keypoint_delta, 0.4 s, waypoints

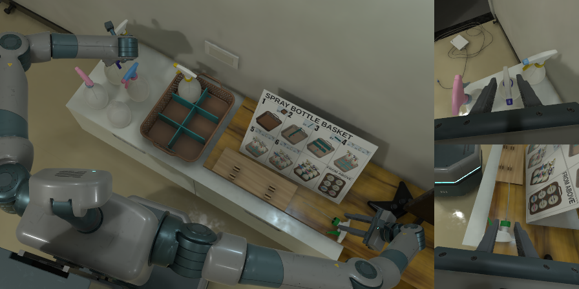R 460 1620 308, -55 77 33, 52 0 86, 37. L -387 1500 913, -42 80 43, 72 0 70, 49. Base. Camera 1687, 1 94 34, 100 -1 0

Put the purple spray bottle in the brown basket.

R500500500 L497514503499499501499500501 B500500500
